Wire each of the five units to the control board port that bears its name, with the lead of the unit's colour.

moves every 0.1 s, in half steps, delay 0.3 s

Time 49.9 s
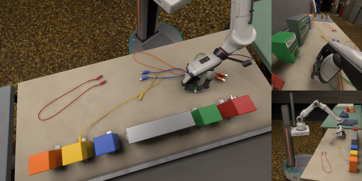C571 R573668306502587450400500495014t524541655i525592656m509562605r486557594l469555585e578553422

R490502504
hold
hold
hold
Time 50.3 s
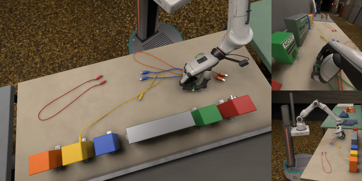C571 R571669307502587450400500495014t524541655i525592656m509562605r486557594l469555585e577552422

R510482508500502500500
R519468516500506500500
R526464526500518500500
R526472531500526500500
R524478532500530500500
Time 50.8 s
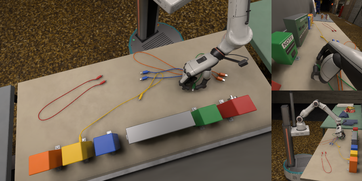C571 R572668307502587450400500495014t524541655i525592656m509562605r486557594l469555585e577552423

R522482531500532500500
R520484528500528500500
R516484526500522500500
R515486524500518500500
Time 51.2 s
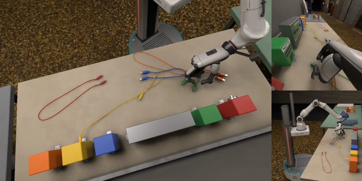C571 R577662314494586450401500513014t524541655i525592656m509562605r486557594l469555585e581551425

R513490520502512499500
R505494511502506499500
R499496503500502500500
hold
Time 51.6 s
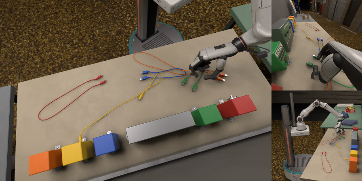C571 R580658319485586452405500530014t524541655i525592656m509562605r486557594l469555585e585553425

hold
Rt506499506i503492502
Rt509517504
Rt509521501i503500504
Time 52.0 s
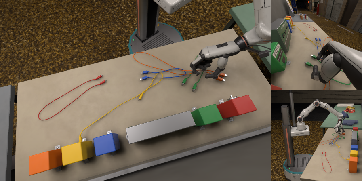C571 R581658321484587453406500533014t524541655i525592656m509562605r486557594l469555585e585553425

Rt507525498i503507505
Rt505525495i502508505
Rt504523494i501505504
Rt502516497i500504504
